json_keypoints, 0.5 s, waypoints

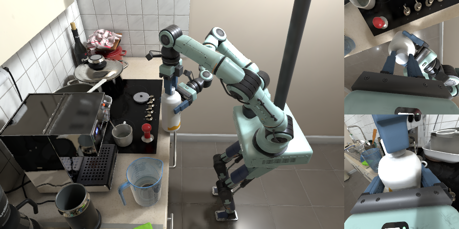R 408 88 157, 74 65 -19, 66 -75 1, 87. L 400 82 239, 0 -1 -100, -50 -87 1, 33. Camera 382 857 788, 1 -74 -67, -100 -2 0
{"right": {"points": [319.2, 10.6, 179.3, 373.1, 128.1, 156.3, 443.2, 48.0, 157.7]}, "left": {"points": [400.6, 83.8, 359.1, 387.3, 59.4, 239.4, 413.6, 105.5, 238.9]}}

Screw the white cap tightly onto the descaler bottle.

{"right": {"points": [318.7, 10.7, 179.4, 376.0, 125.1, 157.9, 440.5, 50.0, 157.8]}, "left": {"points": [402.3, 84.3, 358.1, 380.9, 86.8, 238.1, 423.5, 79.6, 238.1]}}
